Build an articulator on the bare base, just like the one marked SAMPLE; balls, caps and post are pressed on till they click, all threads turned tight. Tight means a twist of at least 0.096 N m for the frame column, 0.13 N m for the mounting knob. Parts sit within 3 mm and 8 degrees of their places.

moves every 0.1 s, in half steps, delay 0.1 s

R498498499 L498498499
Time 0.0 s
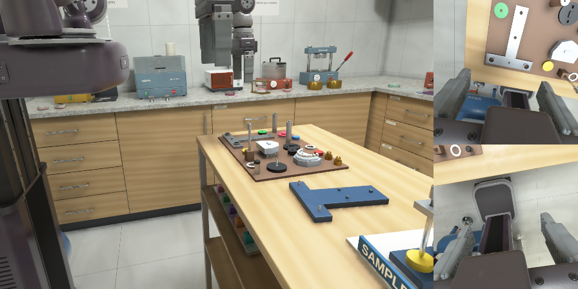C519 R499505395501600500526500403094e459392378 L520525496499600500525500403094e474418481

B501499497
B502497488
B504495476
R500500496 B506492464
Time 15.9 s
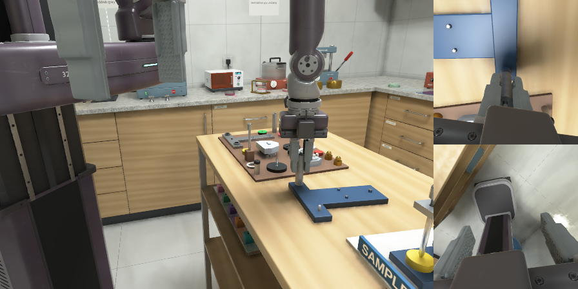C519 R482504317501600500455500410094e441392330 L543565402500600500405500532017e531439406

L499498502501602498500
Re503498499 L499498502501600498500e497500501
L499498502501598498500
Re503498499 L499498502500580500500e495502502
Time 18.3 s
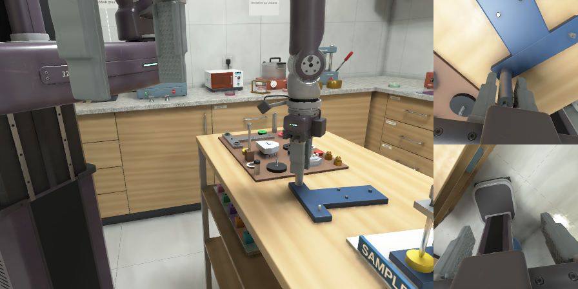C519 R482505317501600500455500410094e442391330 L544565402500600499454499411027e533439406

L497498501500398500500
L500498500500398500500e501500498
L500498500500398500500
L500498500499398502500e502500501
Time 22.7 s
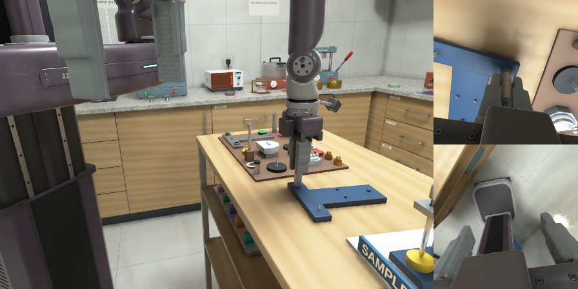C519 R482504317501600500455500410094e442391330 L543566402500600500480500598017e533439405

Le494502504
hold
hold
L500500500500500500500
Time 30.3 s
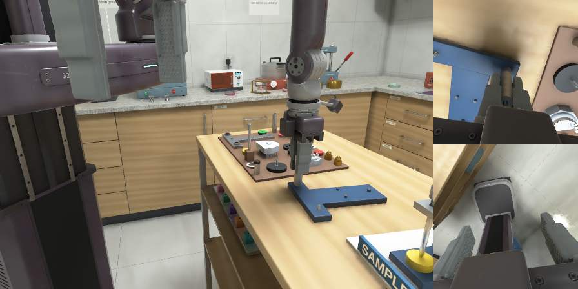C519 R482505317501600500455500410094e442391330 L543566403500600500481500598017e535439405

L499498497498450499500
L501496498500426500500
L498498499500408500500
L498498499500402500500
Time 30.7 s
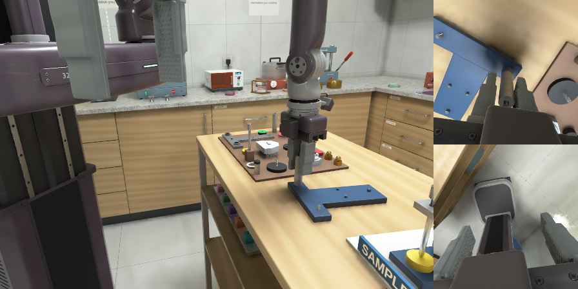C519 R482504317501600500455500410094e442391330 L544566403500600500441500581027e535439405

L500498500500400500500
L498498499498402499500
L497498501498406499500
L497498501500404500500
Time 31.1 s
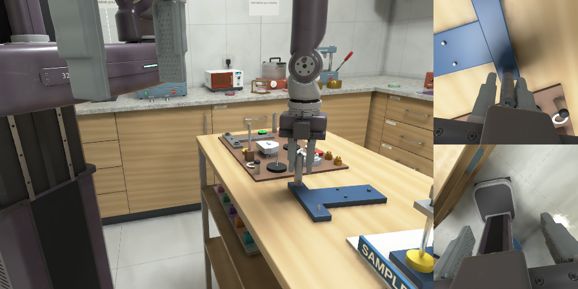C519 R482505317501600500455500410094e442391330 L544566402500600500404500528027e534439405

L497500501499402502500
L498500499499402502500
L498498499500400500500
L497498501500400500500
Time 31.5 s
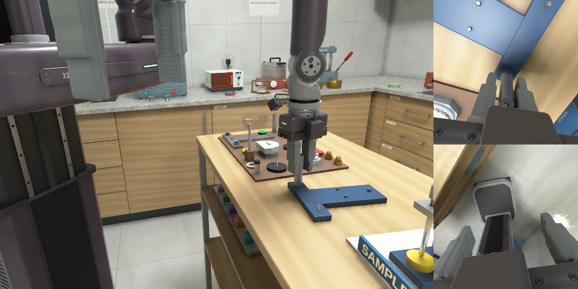C519 R482504317501600500455500410094e442391330 L544566402500600500416500446027e534439405

L497498501500400500500
L498498499500400500500
L498498499498400499500
L497498501498400499500
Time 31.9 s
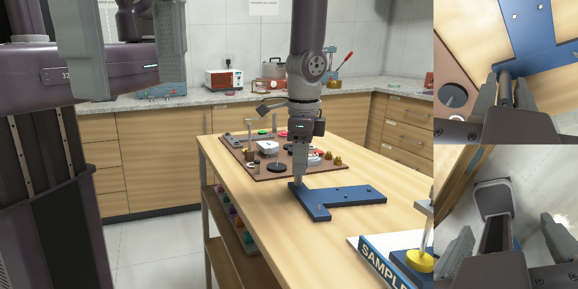C519 R482504317501600500455500410094e442391330 L544566402500600500478500402027e534439405

L498498499498398499500
L497498501497400501500
L497498501497400501500
L498498499500400500500
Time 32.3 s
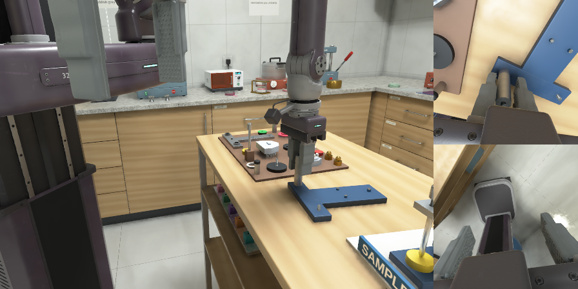C519 R482504317501600500455500410094e442391330 L544566403500600500553500415027e534439405

L498498499500398500500
L498498499500400500500
L497498501500400500500
L497498501498398499500
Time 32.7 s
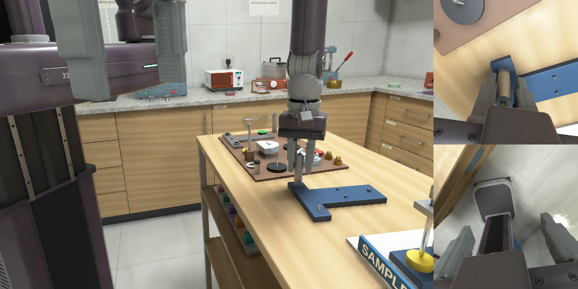C519 R482505317501600500455500410094e442391330 L544566402500600500597500477027e534439405

L500498500498400499500
L497498501498418499500
L497498501500442500473
L498498499500484500500
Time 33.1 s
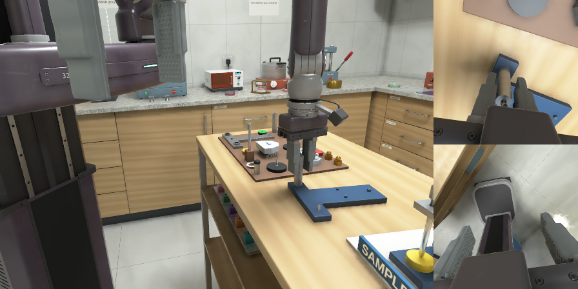C519 R482504317501600500455500410094e442391330 L544566403500600500590500543027e534439405

L498500499500526500500
L500500500500564500500
L500500500500592500500
L500500500501602498500
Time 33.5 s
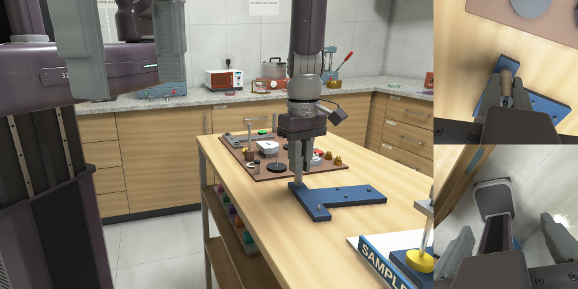C519 R482504317501600500455500410094e442391330 L543566403500600500598500518017e534439405

L502500501501604498500
L502500501501604498500
L502500501503604499500
L503500499501604498500
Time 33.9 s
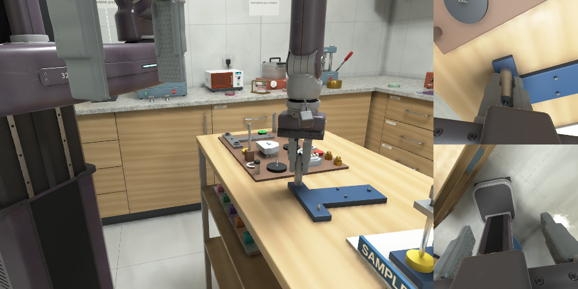C519 R482505317501600500455500410094e442391330 L543566403500600499582500443017e534439405

L504500500501604498500
L504500500501604498500
L504498500501604498500
L505498498501604498500
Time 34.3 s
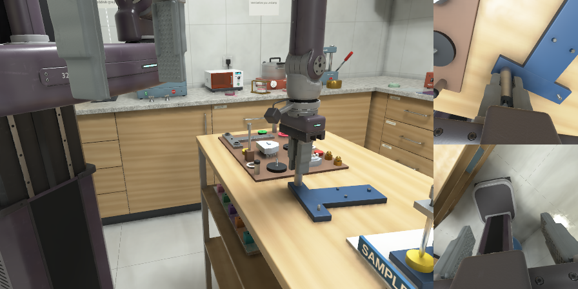C519 R482505317501600500455500410094e442391330 L543566403499600500519500402017e535439405

L505498498502604496500
L505500498502604496500
L503500497501604498500
L503498497501604498500
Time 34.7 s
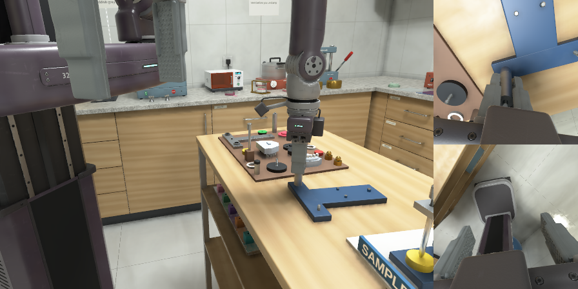C519 R482504317501600500455500410094e442391330 L543566403499600500445500417017e535439405

L503498497501604498500
L504498495501604498500
L504500495499602497500
L502500494499604497500
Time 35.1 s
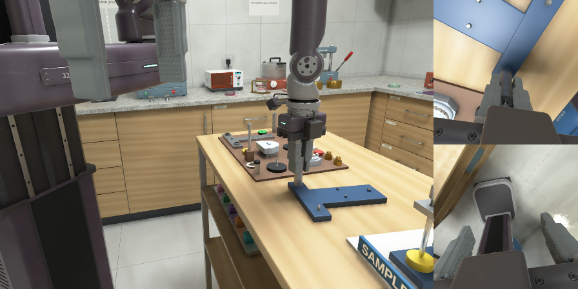C519 R482504317501600500455500410094e442391330 L543566403499600500402499479017e535439405

L502500496501604498500
L502500496501604498500
L502498496501604498500
L502498496501604498500
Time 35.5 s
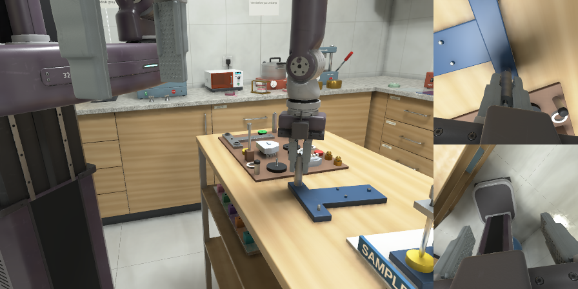C519 R482505317501600500455500410094e442391330 L543566403500600500411500546017e534439405

L500498496501602498500
L500498496501586498500
L500498496500566500500
L500498496500538500500
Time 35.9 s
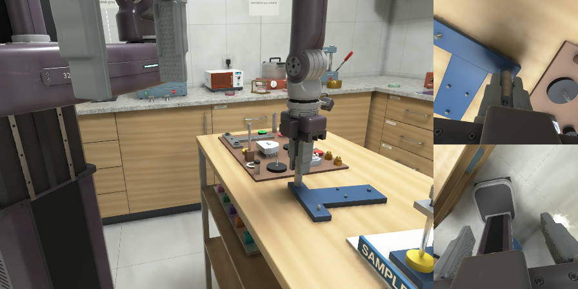C519 R482504317501600500455500410094e442391330 L543566403500600500469500595017e534439405

hold
hold
L496498498500500500500
hold
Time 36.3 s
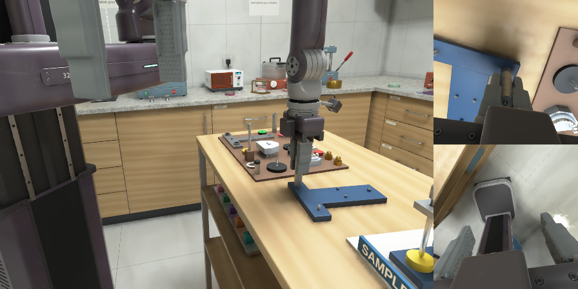C519 R482504317501600500455500410094e442391330 L543566403500600500479500598017e535439405

hold
hold
L496498498500498500510
L496498498500480500500
L499498497498458499500
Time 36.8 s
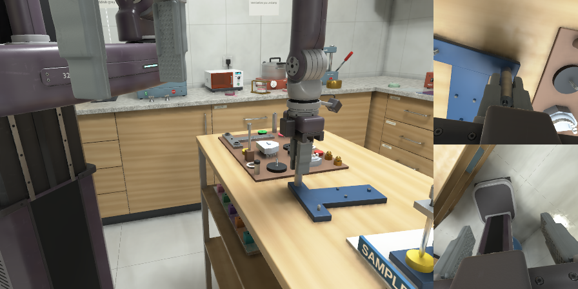C519 R482504317501600500455500410094e442391330 L543566403500600500476500597027e535439405

L501500498498430499500
L500500500500410500500
L497498501500400500500
L497498501500398500500
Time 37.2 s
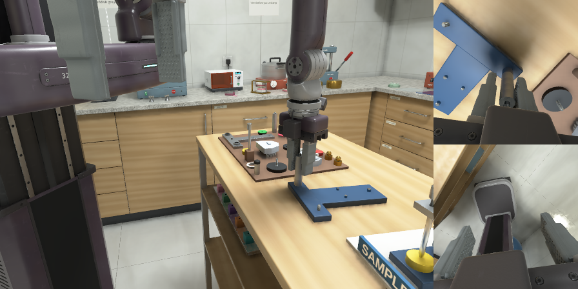C519 R482504317501600500455500410094e442391330 L544566402500600500427500568027e535439405

L497498501500400500500
L496498500500400500500
L498498499498398499500
L498500499498400499500
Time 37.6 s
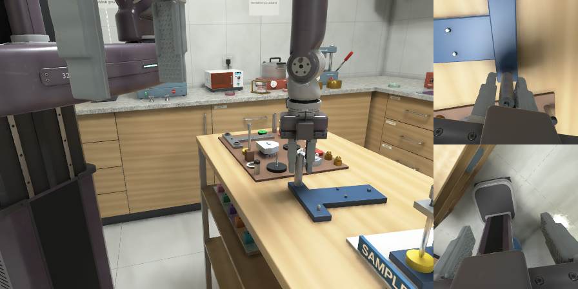C519 R482504317501600500455500410094e442391330 L544566403500600500400500497027e534439405

L497500501499402502500
L497498501499400502500
L497498501500398500500
L498498499498400499500
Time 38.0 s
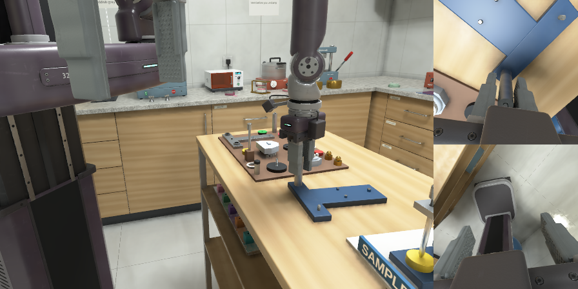C519 R482504317501600500455500410094e442391330 L544566403500600500431500428027e534439405

L498498499500400500500
L498498499500400500500
L497498501500400500500
L497498501497400501500
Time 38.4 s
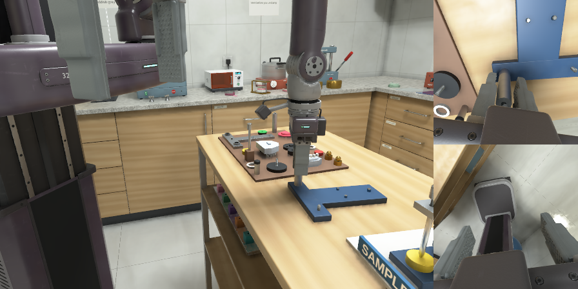C519 R482504317501600500455500410094e442391330 L544566402500600500501500400027e534439405

L500498500498400499500
L498498499500400500500
L498498499500398500500
L497498501498400499500
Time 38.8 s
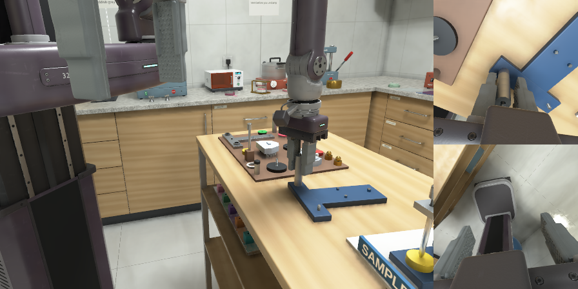C519 R482504317501600500455500410094e442391330 L544566402500600500571500430027e534439405

L500498500498400499500
L498498499498400499500
L497498501500400500500
L497498501500404500500
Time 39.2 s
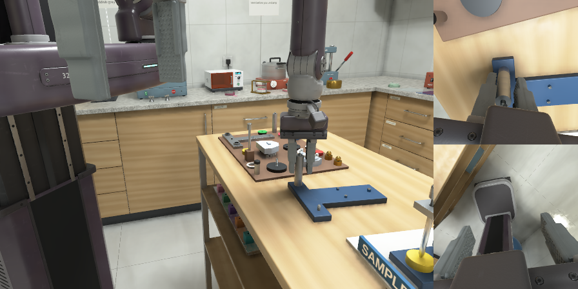C519 R482504317501600500455500410094e442391330 L544566402500600500600500500027e534439405

L497500501498420499500
L498500499498448499473
L498498499500494500500
L497496501500538500500
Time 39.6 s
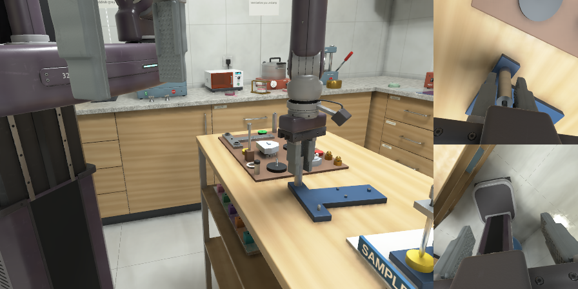C519 R482505317501600500455500410094e442391330 L544566403500600500588500548019e534439405

L499496502500576500500
L499496502503598499500
L500496500503608499500
L500496500501610498500
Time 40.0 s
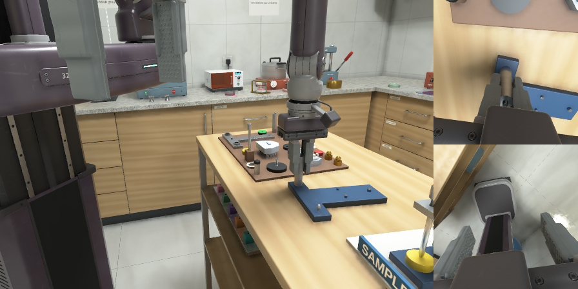C519 R482504317501600500455500410094e442391330 L543566402500600500600500492017e535439405

L502496501501612498500
L502496501501610498500
L503496499501610498500
L504496500502612496500
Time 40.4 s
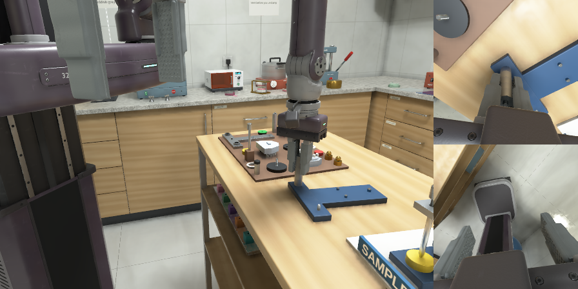C519 R482504317501600500455500410094e442391330 L543566403499600500562500421017e535439405

L504496500502612496500
L505498498502610496500
L505498498501608498500
L506496496501610498500
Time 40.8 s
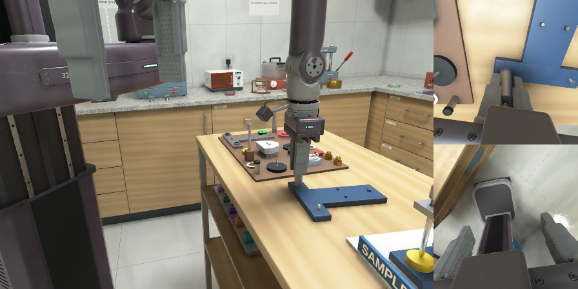C519 R482504317501600500455500410094e442391330 L543566403499600500484500401017e535440405

L504496495501610498500
L504496495501610498500
L505496493499610497500
L505496493499612497500
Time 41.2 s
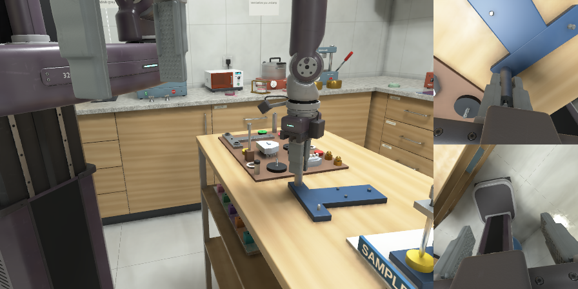C519 R482504317501600500455500410094e442391330 L543566403499600500417499444017e535440405

L502498494499612497500
L502496494499610497500
L502496494499612497500
L501496494499608497500
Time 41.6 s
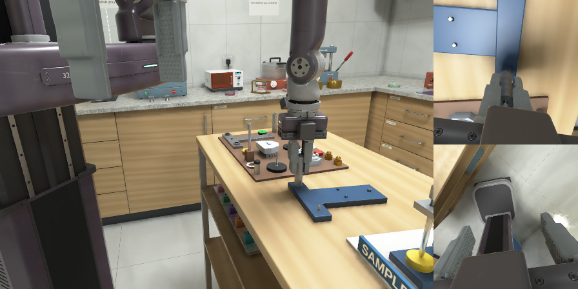C519 R482504317501600500455500410094e442391330 L543566403499600500403499523017e535439405

L501496494499588497500
L500496496499566497500
L500496496499550497500
L500496496500544500500
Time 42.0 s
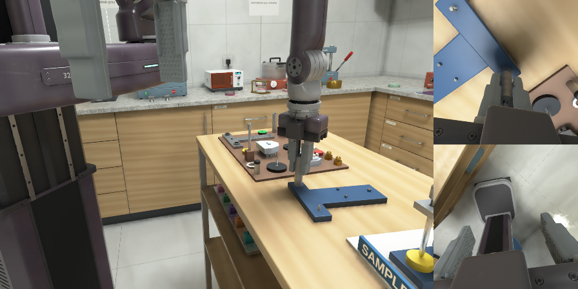C519 R482504317501600500455500410094e442391330 L544566403500600500432500573017e535439405

L500496496500540500500
L500496496498536499500
L497496497498524499500
hold
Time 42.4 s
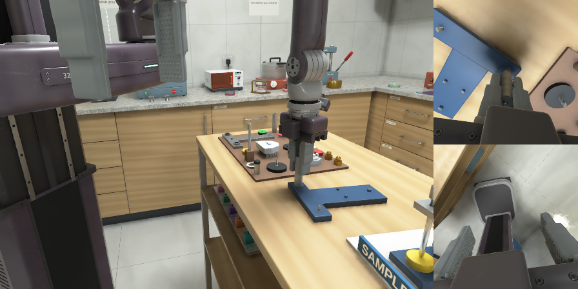C519 R482504317501600500455500410094e442391330 L544566403500600500453500588017e535439405

hold
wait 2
L497496497500504500500
hold
L497496497498504499511
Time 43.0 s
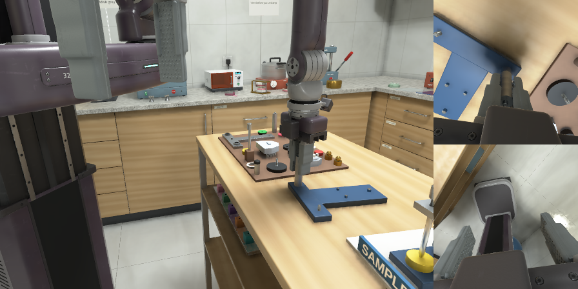C519 R482504317501600500455500410094e442391330 L544566403500600500454500589017e535439405

hold
L499498497501502498500
L498500499
L497498501
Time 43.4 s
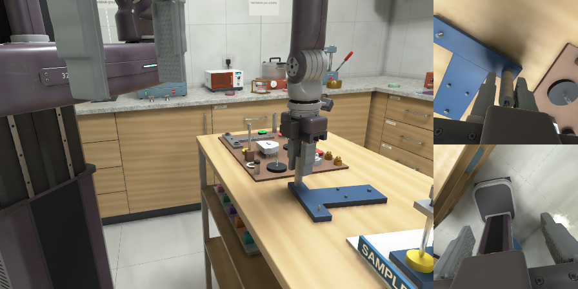C519 R482505317501600500455500410094e442391330 L544566402500600500455500589028e535439405

L495482502
L497464503
L498442506500498500500
Re500502500 L498418510499496502500e464428517
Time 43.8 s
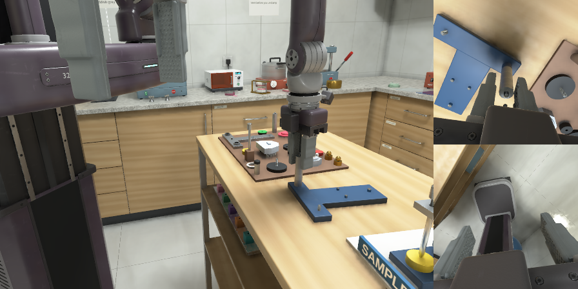C519 R482504317501600500455500410094e443390330 L544559403502600500455501589028e532432405

L501422529498486504500e463434534
Re493506501 L494432554496474505500e468452530
L498450575495464502500e481460568
L505486585497462501500
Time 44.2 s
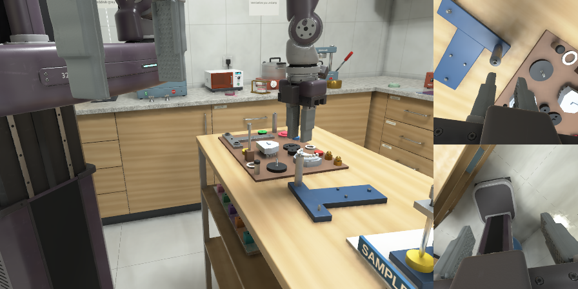C519 R481504317501600500455500410094e442391330 L544547414501600500440501580028e527422416

L506502586499462502500
L505502585502462501500
L501500583502464501503
L503498584502464501500
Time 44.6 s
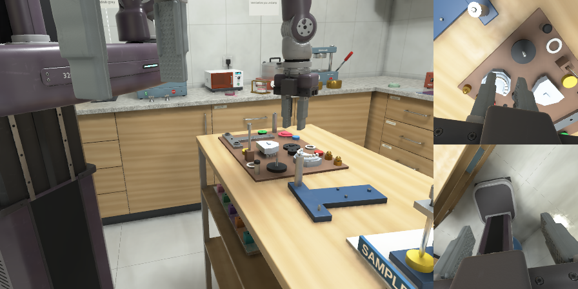C519 R482504317501600500455500410094e442391330 L546547432500600499420500561030e528422430

L503500584503462499500
L503502584503462499500
L503500584502464501500
L505500585500462500500
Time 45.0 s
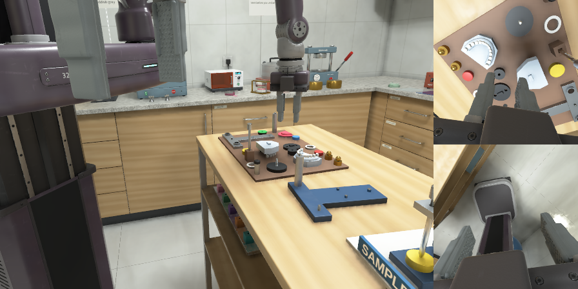C519 R482504317501600500455500410094e442391330 L547548450500600499407500536031e526424443

L505500583501462498500
L503500584503462499500
L501500583502464501500
L503498584502464501500
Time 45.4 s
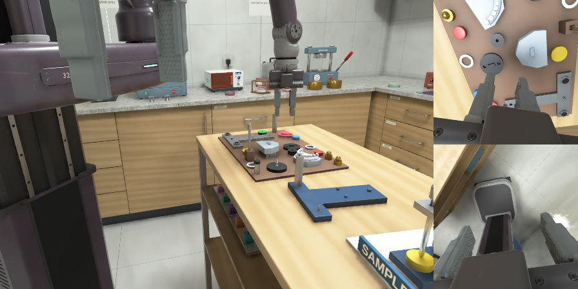C519 R482504317501600500455500410094e442391330 L549548468500600499400500509031e523427455

L503498584502462501500
L504500582502462501500
L504500582503462499503
L503500584503462499500
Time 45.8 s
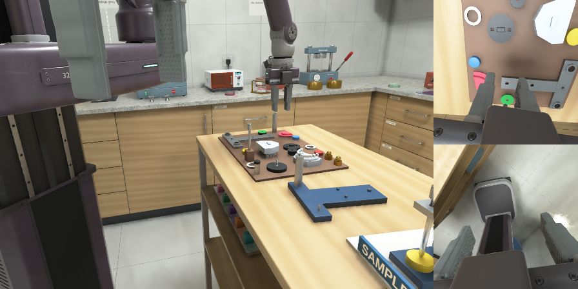C519 R482504317501600500455500410094e442391330 L550548486500600499402500480034e520432464

L502500581502462501500
L502500581500464500500
L502502581501464498500
L503506580503464499500
